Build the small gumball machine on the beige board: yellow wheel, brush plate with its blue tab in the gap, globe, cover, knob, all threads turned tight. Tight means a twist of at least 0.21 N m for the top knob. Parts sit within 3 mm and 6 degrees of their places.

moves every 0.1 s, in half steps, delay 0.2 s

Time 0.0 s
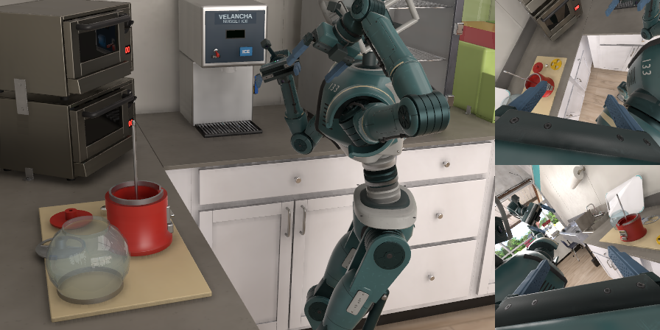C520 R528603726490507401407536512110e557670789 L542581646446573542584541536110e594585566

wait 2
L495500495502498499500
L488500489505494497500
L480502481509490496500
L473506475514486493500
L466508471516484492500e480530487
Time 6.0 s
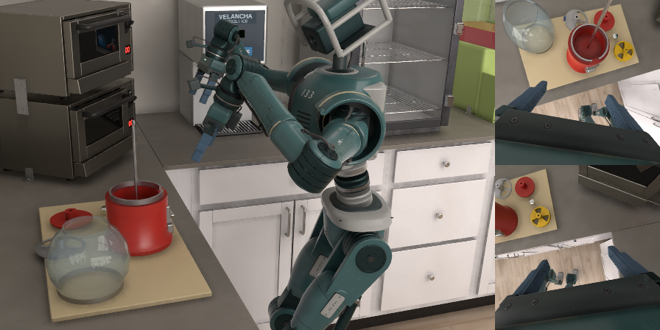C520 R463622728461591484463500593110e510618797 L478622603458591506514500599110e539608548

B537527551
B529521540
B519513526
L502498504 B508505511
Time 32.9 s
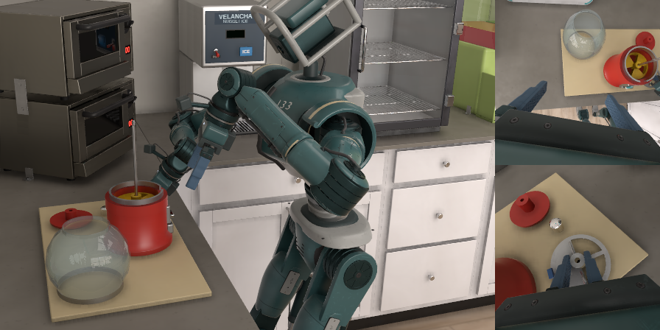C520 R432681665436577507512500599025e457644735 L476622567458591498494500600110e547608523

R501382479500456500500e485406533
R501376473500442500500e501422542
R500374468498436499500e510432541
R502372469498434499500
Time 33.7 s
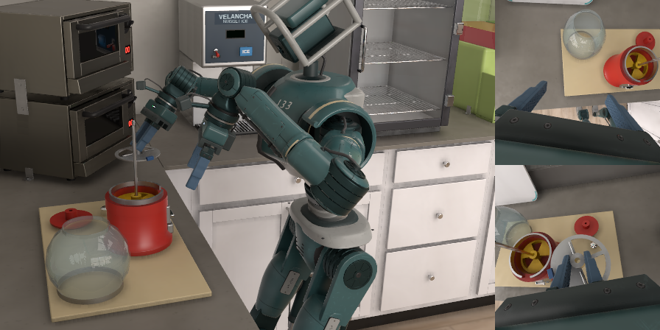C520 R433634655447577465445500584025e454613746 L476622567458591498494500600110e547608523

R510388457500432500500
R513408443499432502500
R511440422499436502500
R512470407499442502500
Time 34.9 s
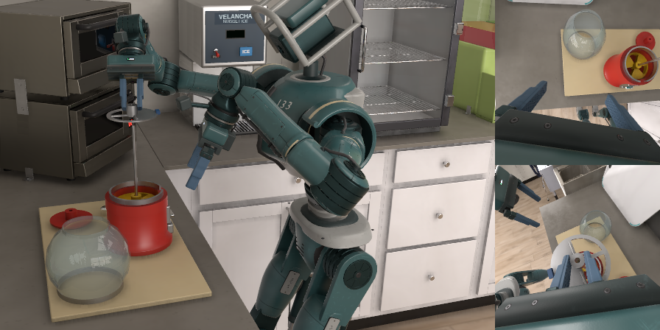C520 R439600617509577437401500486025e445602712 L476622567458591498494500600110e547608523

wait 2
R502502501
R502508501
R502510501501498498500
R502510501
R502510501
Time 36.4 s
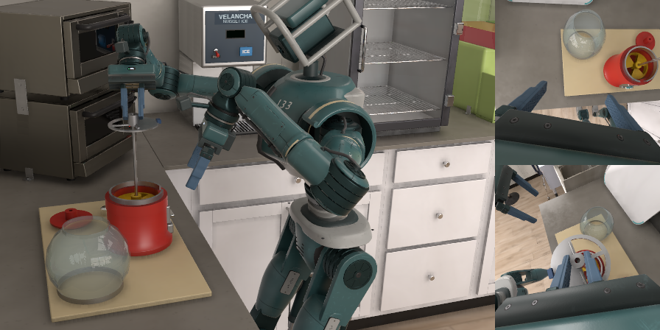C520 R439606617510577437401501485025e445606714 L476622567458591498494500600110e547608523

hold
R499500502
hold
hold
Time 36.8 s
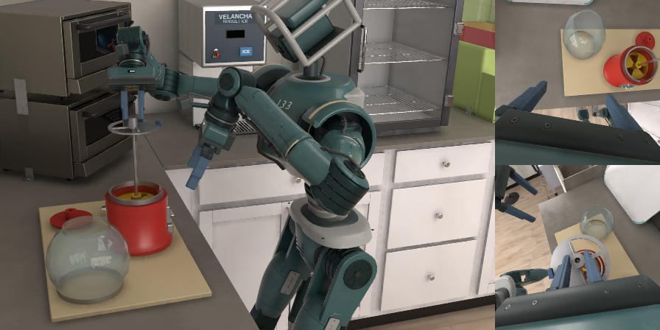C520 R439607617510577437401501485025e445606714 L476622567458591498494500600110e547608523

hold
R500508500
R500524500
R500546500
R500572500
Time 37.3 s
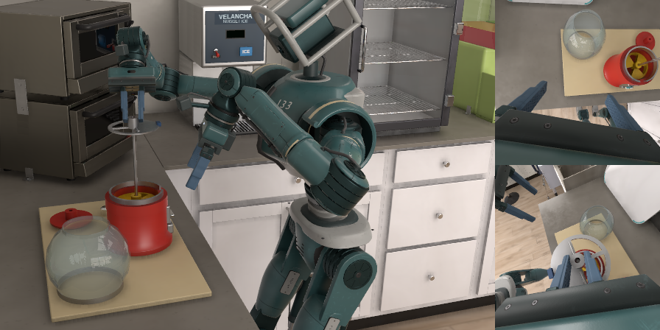C520 R439608618510577437401501485025e445607715 L476622567458591498494500600110e547608523

R500590500
R500594500
R500594500
R500594500
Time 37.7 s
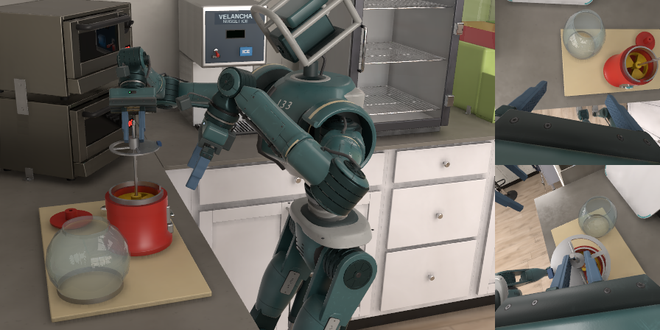C520 R439625618510577437401501485025e446618719 L476622567458591498494500600110e547608523

R500578500
R500556500
R499532502
R499512502501500503500
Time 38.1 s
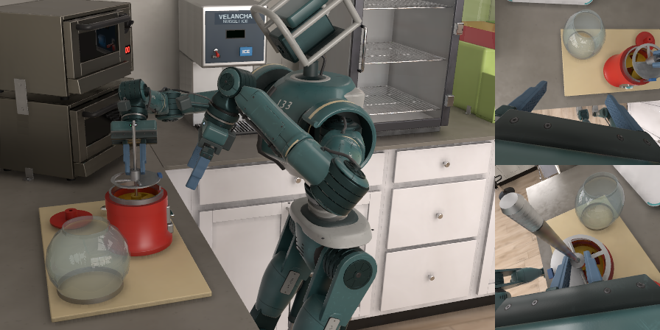C520 R439642617510577437401501485025e447626722 L476622567458591498494500600110e547608523

R500502500
R500498500500500500500
hold
R500500500
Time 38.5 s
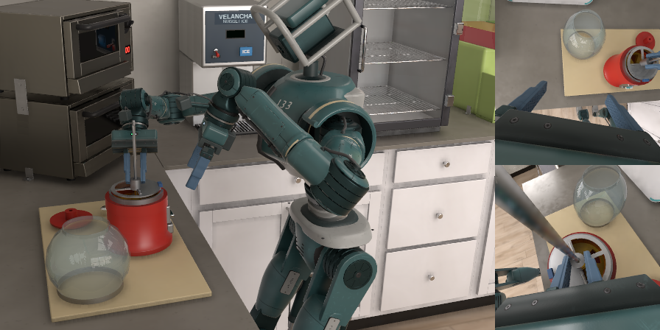C520 R439646618510577437401500485025e448628723 L476622567458591498494500600110e547608523

R500506500
R500508500
R500508500
R502508501
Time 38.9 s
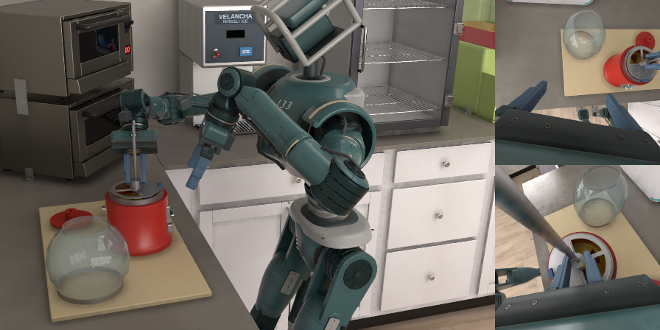C520 R439647618510577437401500485025e448628723 L476622567458591498494500600110e547608523

R500508500
R500508500
R500508500
R500508500
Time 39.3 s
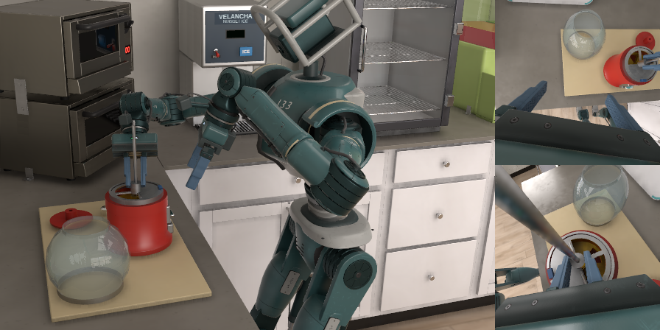C520 R439649618510577437401500485025e448629723 L476622567458591498494500600110e547608523

R500508500
R500508500
hold
R500500500
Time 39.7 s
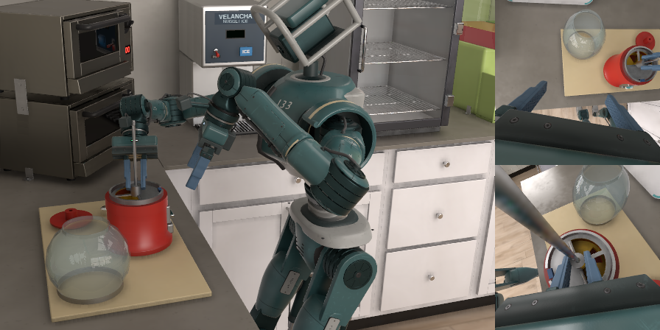C520 R439650617510577437401500485025e448630723 L476622567458591498494500600110e547608523

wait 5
R500500500500500500519 L485504499500502500500
R499498502 L467510498
R499488508 L438520496499506502500
R497474514 L413526494499508502500
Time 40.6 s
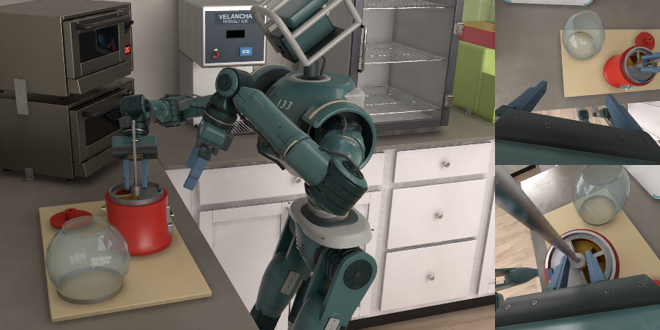C520 R439650618510577437401500485040e448630723 L473623567458591498495500600110e545608523

R496454526502502501500 L394532494501510503500
R495440540503506499506 L382534493501510503500
R496440564505518497500 L380536494499512504500
R496448583508534496500 L380536494499512504500
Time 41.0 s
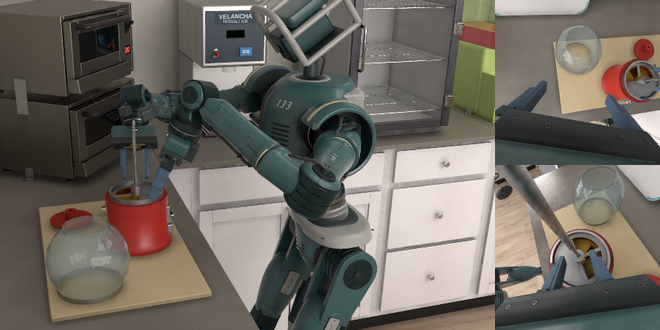C520 R439643622509577437401500486048e448627725 L454629565457590501501499600110e535611525

R496460600510550495500 L388534494499510504500
R497470611513558494500 L401528494501508504500
R498474615513562494500 L430520496501506504500
R499474616513564492500 L457512496499504504500
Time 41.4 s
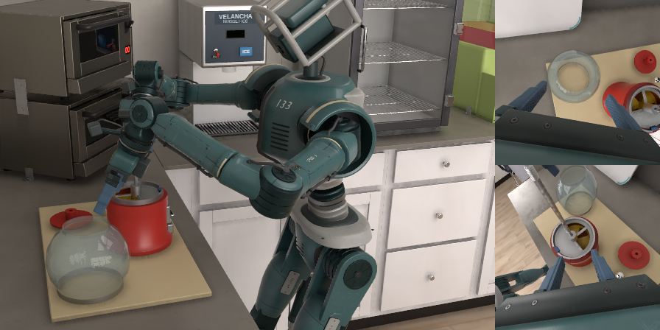C520 R437633641493581442401503516050e451620739 L429637564456590505509500600110e519615533

R501474616515564492500 L480504497
R500474614515562492500
R499476605513556494500
R501480591510548495500
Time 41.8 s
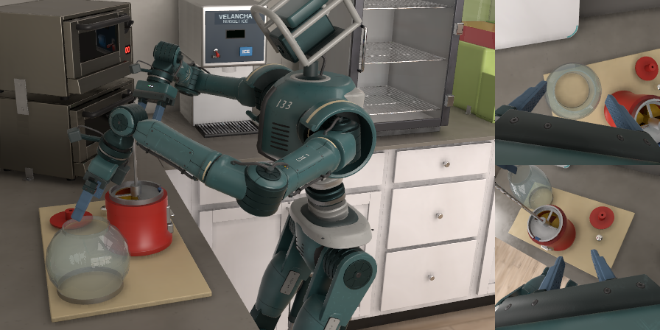C520 R437626669471587461424503565050e462611758 L421639563455589505512500599110e513615537

R501488566508536494500
R499492540508522496500
R499496516
R501500504
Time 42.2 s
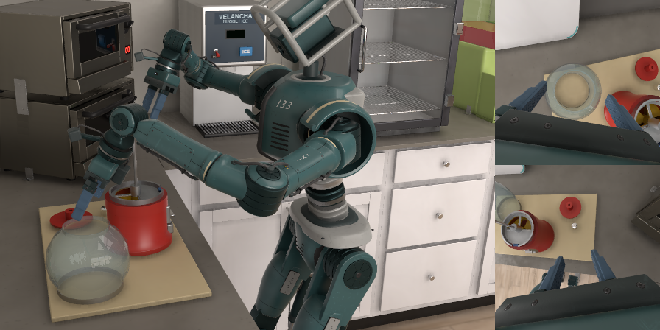C520 R437623684465590474443501582050e467609763 L421639564455589505512500599110e513615537

R500500500500500500500
hold
L498502499
L496510501
L491522501
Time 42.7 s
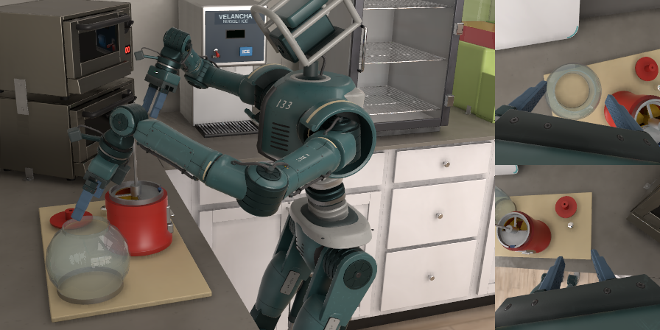C520 R437623685465591476445501584050e468609764 L421639563455589505512500599110e513615537

L490536499
L490544499
L494538498
L498528499
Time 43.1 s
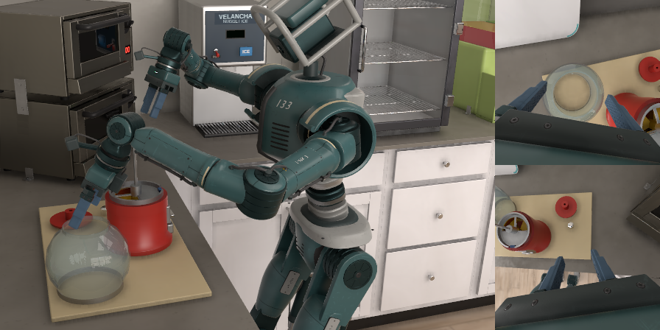C520 R437623685465591476445500584050e468609764 L419645563455589505512500599110e512617537

L500514500
hold
hold
L502500501500500500460
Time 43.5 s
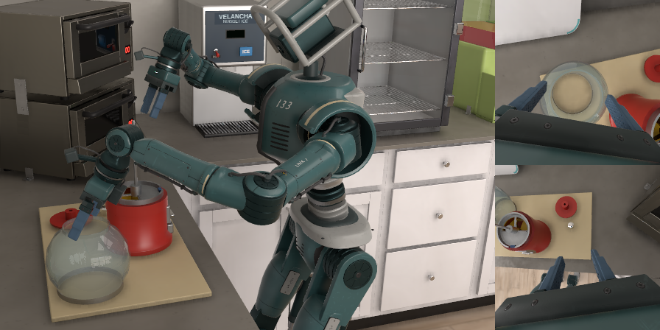C520 R437623685465591476445500584050e468609764 L419650563455589505512500599110e513620537

L500500500500500500460
L500500500500500500460
L500500500500500500460
L500500500500500500490
L500500500500500500490
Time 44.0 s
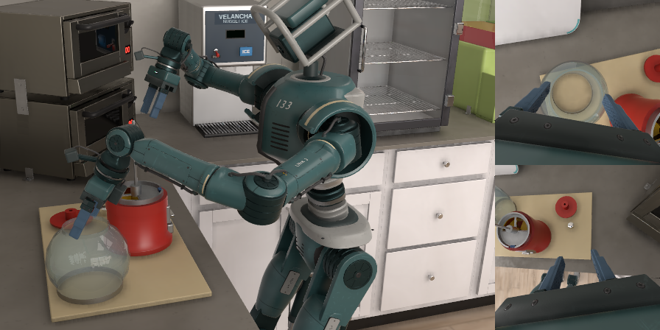C520 R437623685465591476445500584050e468609764 L419650563454589505512500599098e513620537

L500500500500500500490
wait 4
L500482500
L501462503
L503428509
L507400517
L509384530
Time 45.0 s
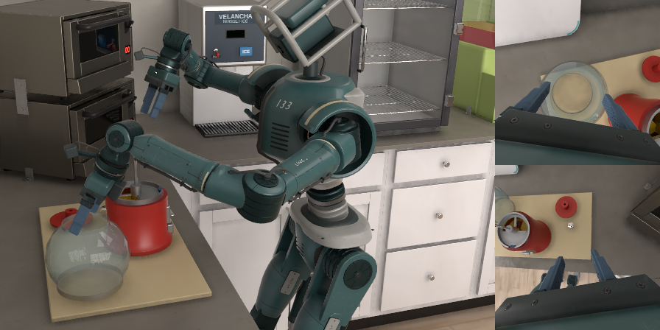C520 R437623685465591476445500584050e468609764 L419646563455589505512500599098e512619537

L512382540
L513382544
L513384542
L515384543
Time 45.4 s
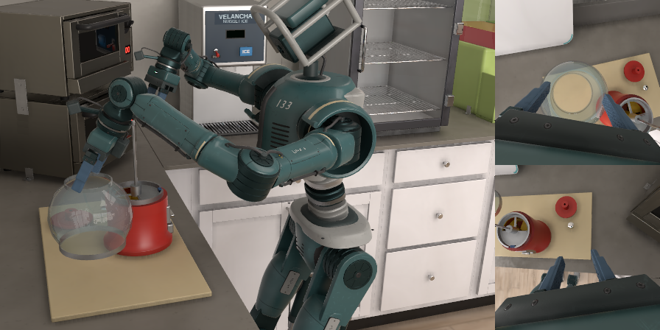C520 R437623685465591476445500584050e468609764 L421623569455589505512500599098e508607541

L515382543
L515382545e487420546
L513384544e496408549
L514386547e504404556
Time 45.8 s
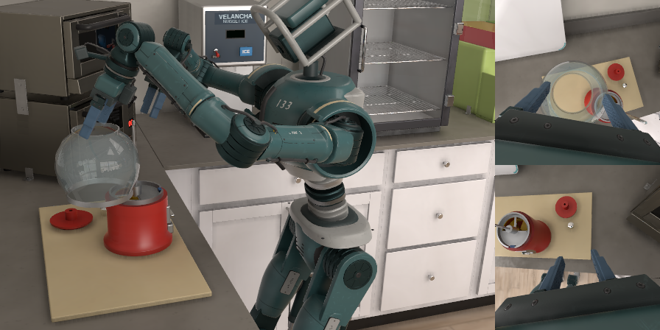C520 R437623685465591476445500584050e468609764 L424594580455589505512500599098e502588551

L518392554e508410564
L524414573e509426562
L527440591e509442556
L530470601e503464543
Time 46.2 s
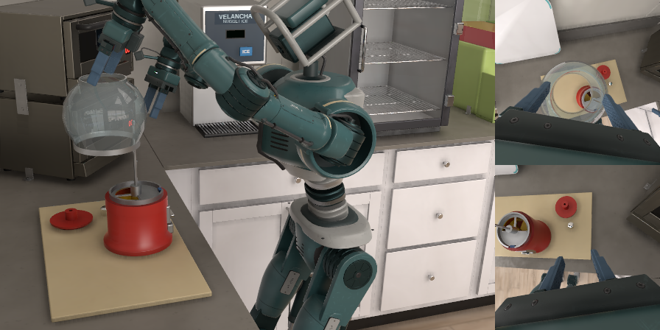C520 R437623685465591476445500584050e468609764 L427573589455589505512500599098e503573561

L532498601e503476528
L528534587e504492506
L520566566e496514486
R500500500 L510590535e490534467
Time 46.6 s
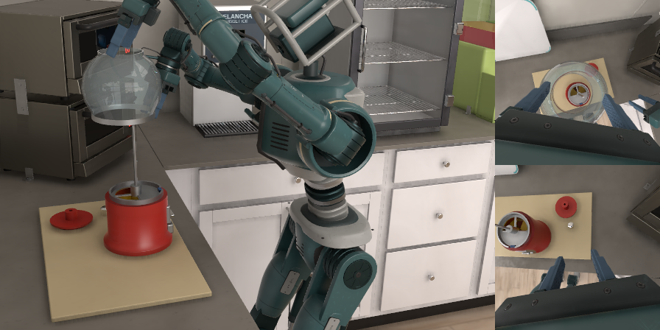C520 R437623685465591476445501584050e468608764 L433565611454589505511500599098e504563571

L503604509
L501608498
L501606498
L500604500
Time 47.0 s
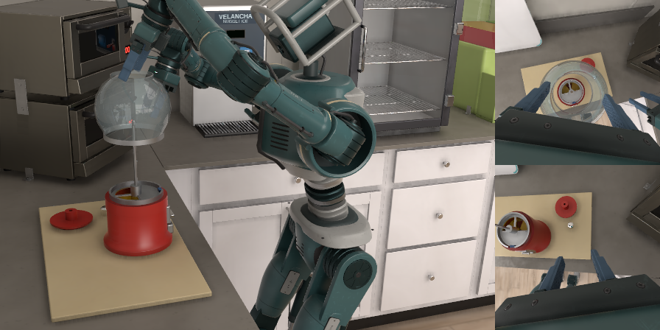C520 R437623685465591476445501584050e468608764 L436583620454589505511500599098e503569565

L500598500
L501574498
L501546498
L500520500
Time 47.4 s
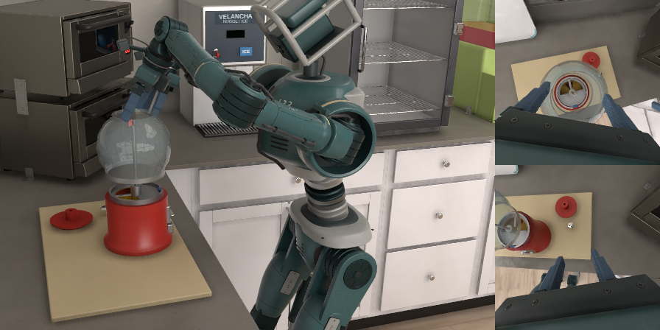C520 R437623685465591476445501584050e468608764 L436606620454589506512500599098e501580557

hold
hold
L502498501
L502500501
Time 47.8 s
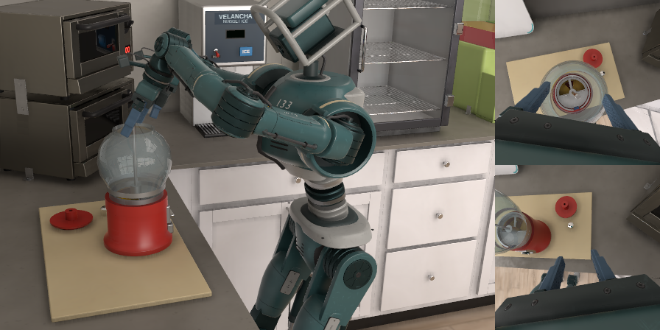C520 R437623685465591476445501584050e468608764 L436613620454589505512500599098e500583556

L500502500
L498506499
L500510500
L500510500
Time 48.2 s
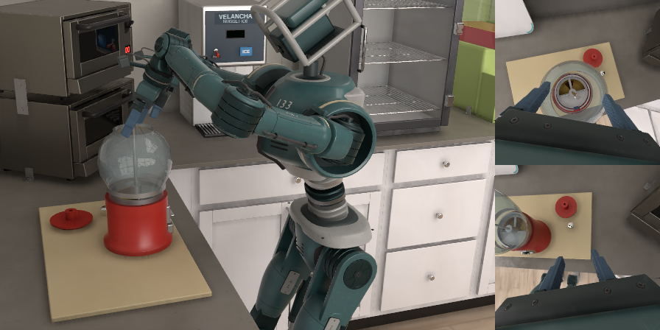C520 R437623685465591476445500584050e468608764 L436613620454589505512500599098e500583556

L501510498
L501510498
L500510500
L500508500
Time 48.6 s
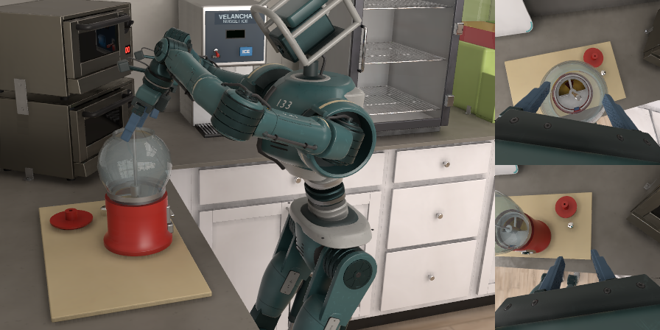C520 R437623685465591476445501584050e468608764 L436616620454589506512500599098e500584555

L502508501
L502508501
hold
L500498500
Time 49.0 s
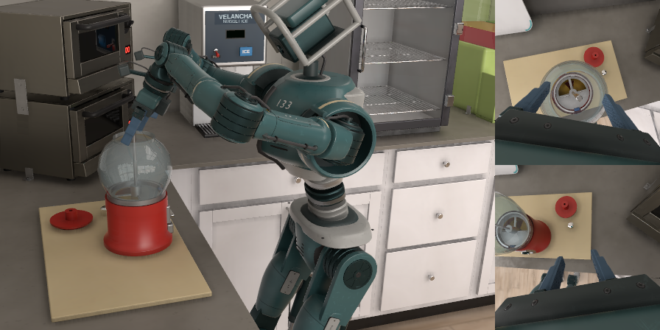C520 R437623685465591476445500584050e468608764 L436618620454589505512500599098e500585555

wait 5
R491510491500496500506 L500500500500500500512
R475524479500492500500 L500498500
R456546462500486500500 L504486499
R437562448499482502500 L512470496
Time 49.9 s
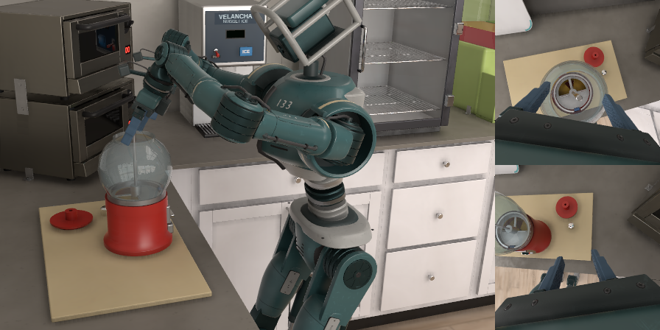C520 R436624684465590476443501582055e467609763 L436618620454589505512500599102e500585555

R428574438499478502500 L529458476500498500500
R422580432497474501500 L548458451500496500460
R420582429497474501500 L563486424501492498460
R420582429499474502500 L570518403499490496460
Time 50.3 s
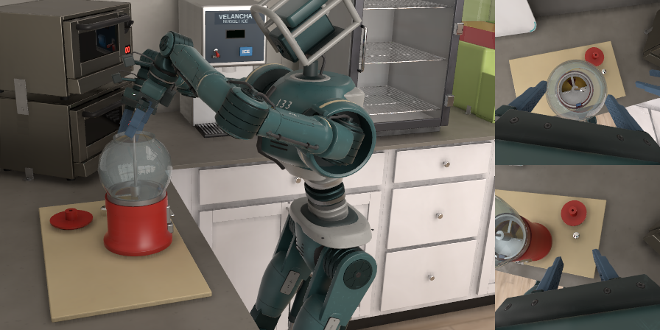C520 R422638672469590470432501573056e461615757 L441611616454589505511500599110e503583553

R418584431499474502500 L571532393499490496460
R418582431499474504500 L572534391499492496462
R425578435499476504500 L574534392499492496500
R433570442497478501500 L573534394499490497500e616538444
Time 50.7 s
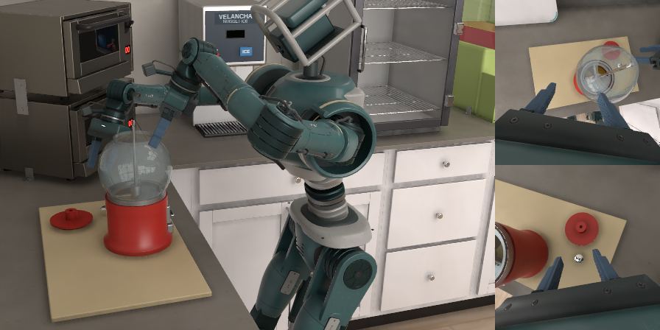C520 R404656656476590464419501558056e454623743 L456613595455589502504500600074e518587538

R451552458497484501500 L569532401499490497500
R468530475499490502500 L563528413501492496500
R483512488 L547522435501494496500
R495504496499500502500 L527512458499496497500
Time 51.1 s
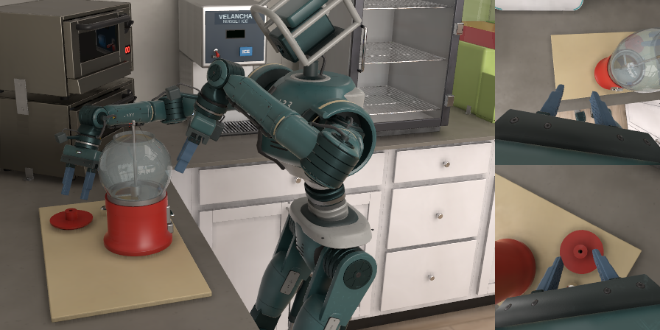C520 R392670645481590460411501546056e449629727 L471620573457590499497500600050e542596525

L510506482
L503502497
hold
hold
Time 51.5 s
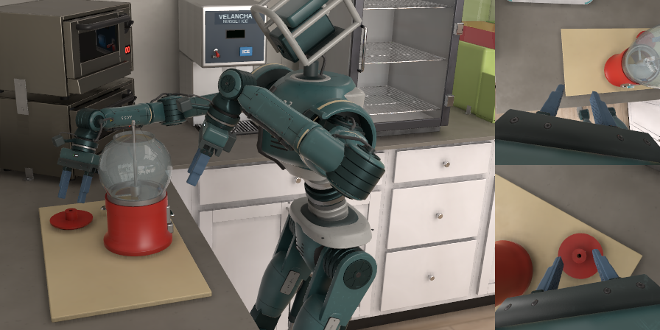C520 R391671644480589460411501545056e449629725 L476623566458591498495500600050e554600523

hold
R497510497
R496522492
R497534491
R498540493
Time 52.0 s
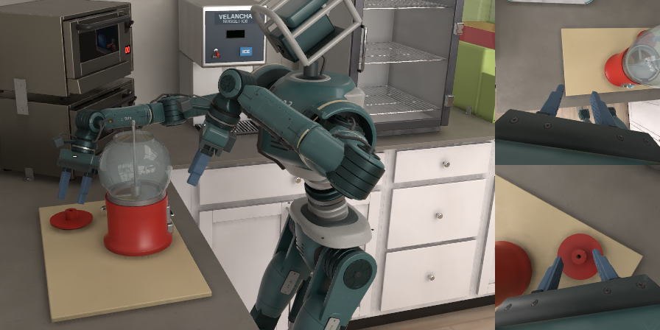C520 R390672644480589460411501545056e449630725 L477623566458591498495500600050e554600523

R497536497
R500528500
R500514500
R500504500
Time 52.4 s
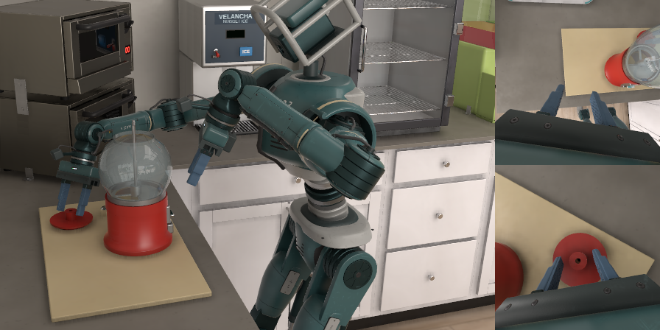C520 R390680643480589460411501545056e449633723 L476623566458591498495500600050e554600523

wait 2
R500500500500500500460
R500500500500500500460
R500500500500500500460
R500500500500500500460
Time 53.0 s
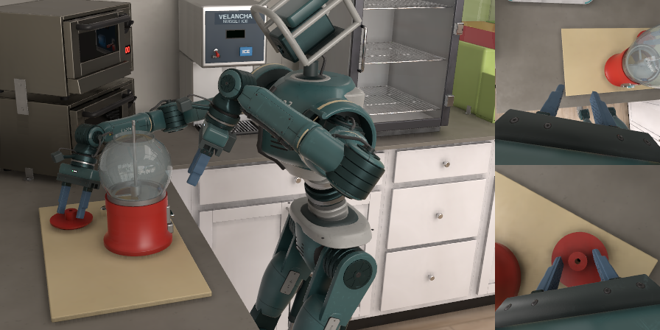C520 R390681643480589460411501545054e449634723 L476623566458591498495500600050e554600523

R500500500500500500464
hold
hold
hold
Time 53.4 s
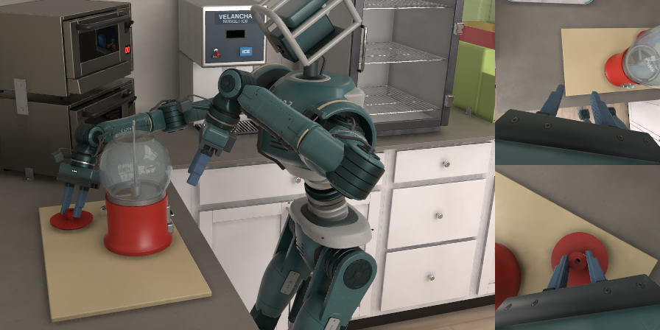C520 R390681643480589460411501545031e449634723 L476623566458591498495500600050e554600523

R500484500
R500462500
R500428500
R503404499
R503388497
